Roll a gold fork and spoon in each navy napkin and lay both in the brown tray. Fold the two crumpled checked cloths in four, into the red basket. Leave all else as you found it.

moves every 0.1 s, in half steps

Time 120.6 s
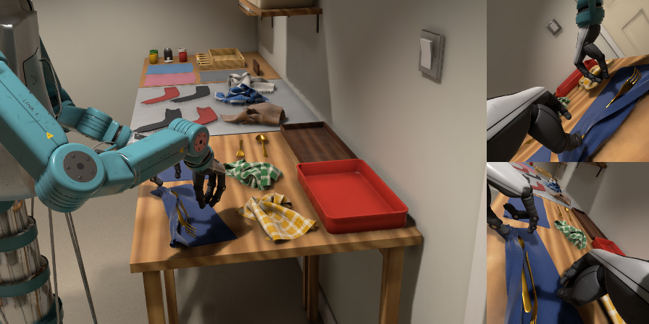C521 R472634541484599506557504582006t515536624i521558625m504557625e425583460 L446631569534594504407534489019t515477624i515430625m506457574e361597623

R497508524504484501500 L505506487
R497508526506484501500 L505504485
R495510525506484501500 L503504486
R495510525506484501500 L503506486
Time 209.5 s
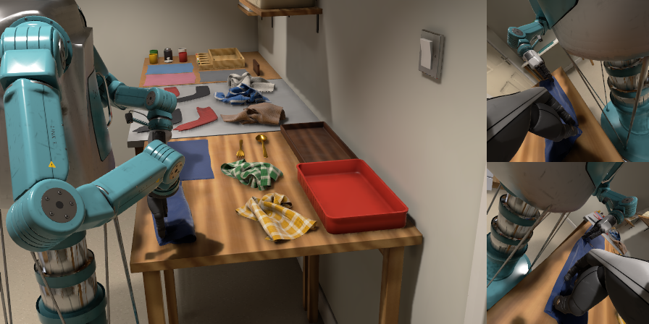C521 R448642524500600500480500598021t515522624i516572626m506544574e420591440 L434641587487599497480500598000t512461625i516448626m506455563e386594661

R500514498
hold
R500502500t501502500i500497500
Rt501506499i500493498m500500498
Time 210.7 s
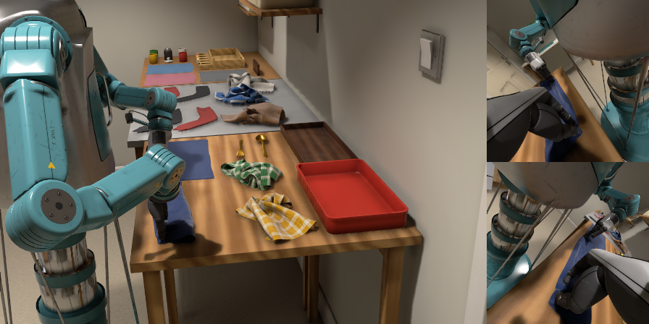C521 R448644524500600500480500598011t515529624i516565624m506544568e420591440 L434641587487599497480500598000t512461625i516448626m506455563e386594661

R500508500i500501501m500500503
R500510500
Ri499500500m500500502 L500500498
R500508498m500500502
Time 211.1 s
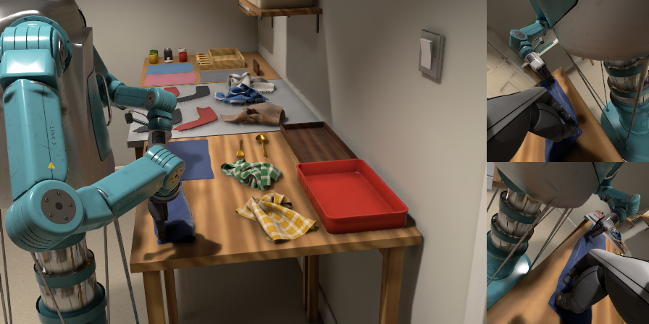C521 R448644524501600500480501598011t515528624i516565625m506544571e420591440 L434641587487599497480500598000t512461625i516448626m506455563e386594661

hold
hold
R500508500t500501500i500498500m500500501
R500508502t500507498i501492498m500500499
R499506504t501514496i502486496m500500497
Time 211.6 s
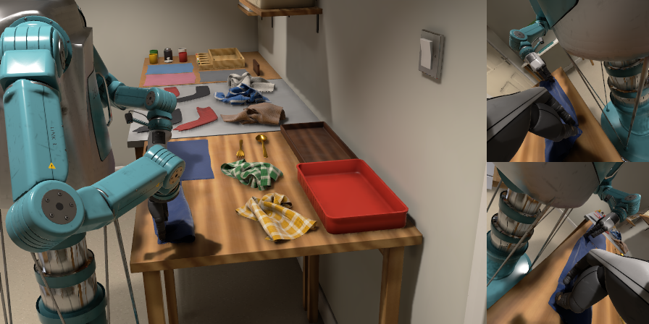C521 R448644525501600499480501598007t515530623i516561624m506543572e420591440 L434641586487599497480500598000t512461625i516448626m506455563e386594661

R499506506t502519494i503483494
R499504506m500500497
R497504505t501511497m500500497
R497504505t500509497i501492497m500500497
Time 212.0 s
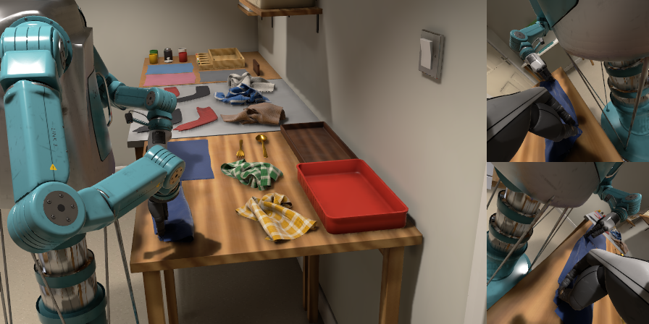C521 R447645526500600500480500598000t516539621i517554622m507544568e420592441 L434641586487599497480500598000t512461625i516448626m506455563e386594661

R499506506i501491497m500500497
R499506506t501510497m500500497
R499506506i502490497m500500497
R499506506t501511496i502490496m500501498
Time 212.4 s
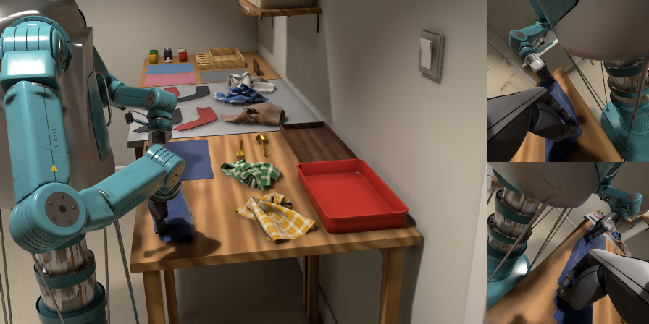C521 R447645527501600500480500598000t516539622i517553623m507544564e420593442 L434641586487599497480500598000t512461625i516448626m506455563e386594661

Rt501512496i502489496m500501498
hold
hold
Rt501513496i502488495
hold
R498506500
hold
Rt501513495
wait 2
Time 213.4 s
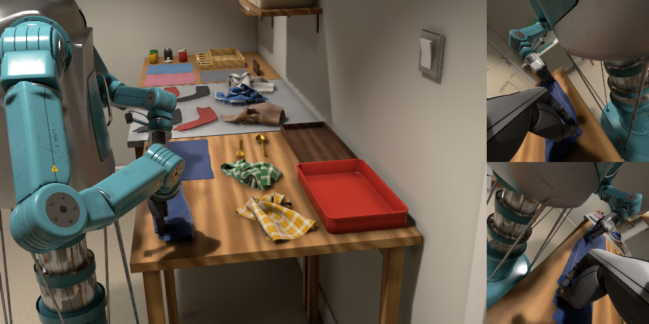C521 R447645528501600500480500598000t516539622i517554623m507545563e420593443 L434641586487599497480500598000t512461625i516448626m506455563e386594661

R500498498499500504500
R500494498498500508500
R502492498498500510500
R500488498500500510500
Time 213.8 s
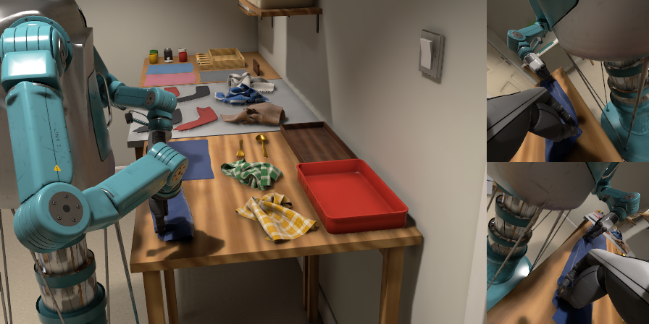C521 R447644527496600499480501598000t516540622i517554623m507545563e422593443 L434641586487599497480500598000t512461625i516448626m506455563e386594661

R502486498500500508500
R503488496499498506500
R500492498499498504500
R500498500500500502500
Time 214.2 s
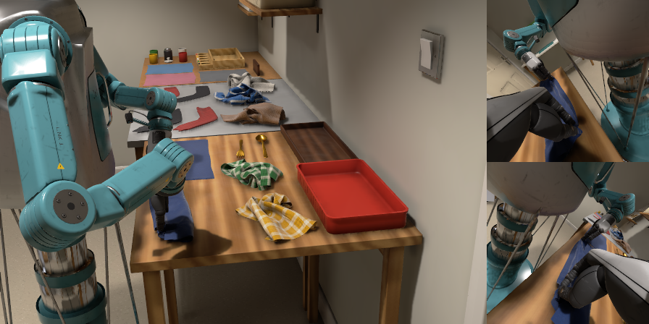C521 R447641527491600498479500598000t516540622i517554623m507545563e424593443 L434641586487599497480500598000t512461625i516448626m506455563e386594661

hold
R500500500
hold
R500500498
R501500496500500502500
R501500494
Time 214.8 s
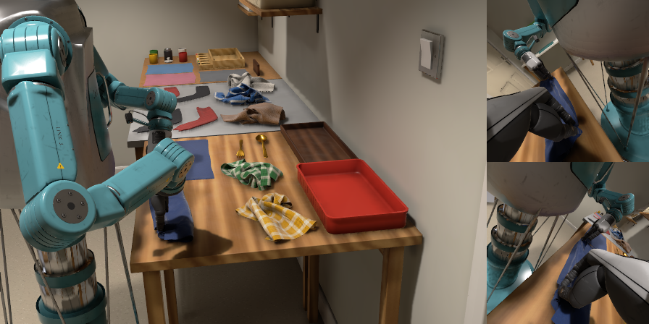C521 R447641526490600498479500598000t516540622i517554623m507545563e424593443 L434641586487599497480500598000t512461625i516448626m506455563e386594661

R504500493500500502500
R503500495
R501498494500500502500
R501498494
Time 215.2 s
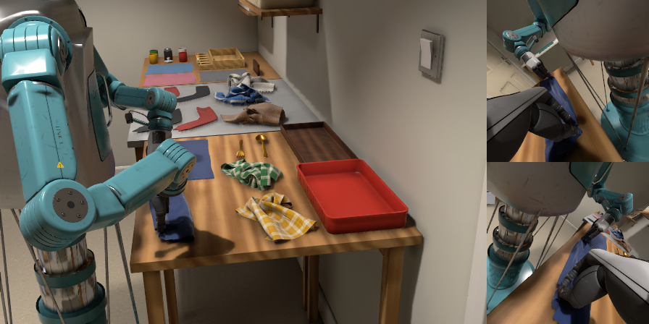C521 R447641525489599498479500598000t516540622i517554623m507545563e424592442 L434641586487599497480500598000t512461625i516448626m506455563e386594661

R501500494500500502500
R502500492
R502500492500500502500
R501500494t501513495
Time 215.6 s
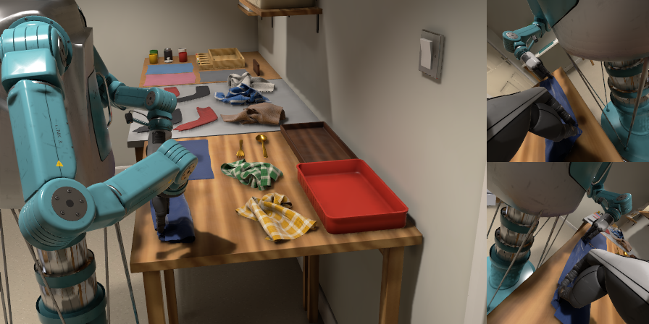C521 R448641524488599498479499598000t516540622i517554623m507545563e424591441 L434641586487599497480500598000t512461625i516448626m506455563e386594661

R503500495498500502500
R500500502500500500500 L500500500
R499500504500500500500i502486494
hold
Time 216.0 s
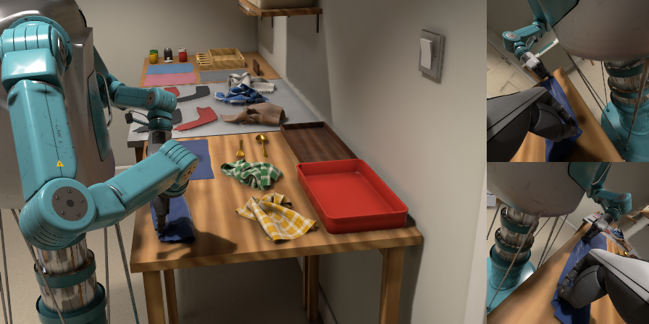C521 R448641524487599498479500598000t516540622i517554624m507545563e425591442 L434641586487599497480500598000t512461625i516448626m506455563e386594660

hold
hold
hold
R504496501498500510500 L505496503498500508500
R510492502496502518500 L511492504496500518500
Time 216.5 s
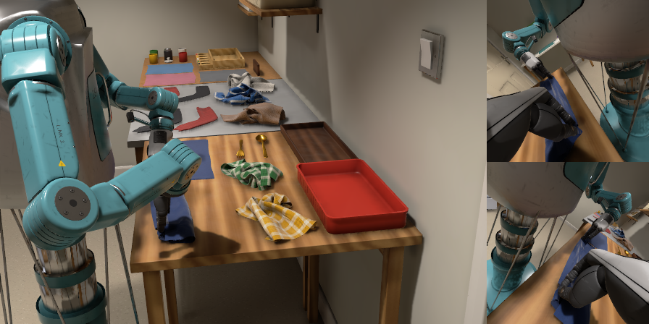C521 R448640524483598497479500598000t516540622i517554624m507545563e426591442 L434640587483598496479500598000t512461625i516448626m506455563e387594660

R512492500494502521500 L516490503496500522500
R512492500494500521500 L514490503496500520500
R512492500496500520500 L513492505496500520500
R514492503496500520500 L514492503496500522500
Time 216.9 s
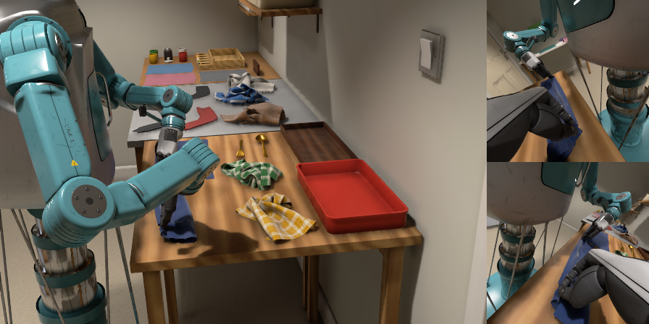C521 R450638524468594493480500598000t516540622i517554624m507545563e431593447 L437638587468594493479500598000t512461625i516448626m506455563e393594659

R516494503496500520500 L516494503496500522500
R516496503496500522500 L517496506496500520500
R516496503496500522500 L517496506496500520500
R518496504494500519500 L518496504496500520500
